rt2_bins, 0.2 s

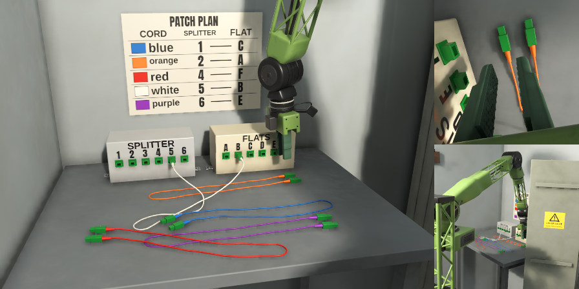R 837 -268 64, -3 -11 -99, -89 45 -2, 23. Base. Camera 212 545 444, 71 -63 -32, -67 -74 -1

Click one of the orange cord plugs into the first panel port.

0 127 125 116 115 130 128 199 128 128 128
